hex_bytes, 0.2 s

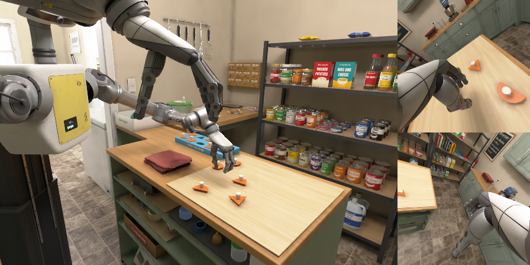R -38 80 393, 0 100 0, 100 0 -2, 104, tips 9 -10 133, 25 112 135, 7 113 135, -11 113 131. L 97 422 911, 1 100 0, -75 1 67, 38, tips 14 -23 134, 26 -78 136, 7 -78 136, -11 -44 71. Base. Camera 515, 0 28 96, 100 0 0

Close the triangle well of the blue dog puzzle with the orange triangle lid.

8008008008008008000008008008008008008008008008008008008008E861C8107E08079A2A05800800800800800800800800800800800800800800800
